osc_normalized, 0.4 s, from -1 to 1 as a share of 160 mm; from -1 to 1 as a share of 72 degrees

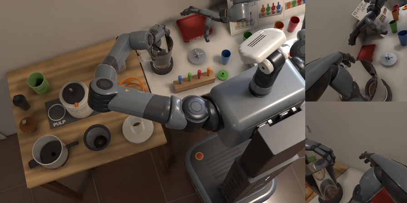R 537 -45 170, -7 77 -64, 97 19 12, 96, tips 17 -37 106, 32 130 106, 6 131 107, -20 130 104. L 524 131 193, 0 0 -100, -64 77 0, 96, tips 20 22 118, 30 -112 119, 6 -111 120, -18 -103 117. Base. Camera -264 428 1629, 36 -10 -93, -45 -89 -8

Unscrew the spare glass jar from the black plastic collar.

[0.000, 0.000, 0.000, 0.000, 0.000, 0.000, -1.00, 0.000, 0.000, 0.000, 0.000, 0.000, 0.000, 0.000, 0.000, 0.000, 0.000, 0.000, 0.000, 0.001, -0.014, 0.072, 0.000, 0.000, 0.000, -1.00, 0.001, 0.184, -0.065, 0.007, -0.085, -0.031, 0.000, -0.064, -0.020, -0.007, -0.067, -0.005, 0.000, 0.000, 0.000]
